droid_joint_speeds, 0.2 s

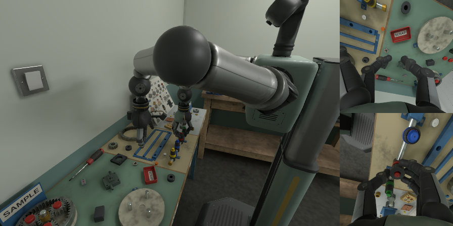R joints 100 -2 -106 99 -73 6 157, 418 79 76, 1 -1 -100, 84 55 0, 28, tips 0 -21 145, 23 15 145, 0 25 147, -23 16 145. L joints 128 59 -128 113 -79 15 74, 468 361 172, -1 0 -100, -43 90 1, 20, tips 0 19 145, 23 -102 129, 0 -18 147, -23 -102 129. Torso joints 723. Base. Camera 120 790 553, 43 -80 -42, -88 -48 3

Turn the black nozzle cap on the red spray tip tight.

[0.00, 0.00, -0.01, 0.00, 0.01, 0.00, -0.06, 0.77, 0.000, -0.023, 0.006, 0.000, 0.005, 0.000, 0.000, 0.032, 0.007, 0.000, 0.008, 0.000, 0.00, 0.00, 0.00, 0.00, 0.00, 0.00, 0.00, 0.84, 0.000, 0.000, 0.000, 0.000, 0.000, 0.000, 0.000, 0.000, 0.000, 0.000, 0.000, 0.000, 0.000, 0.000, 0.000, 0.00]
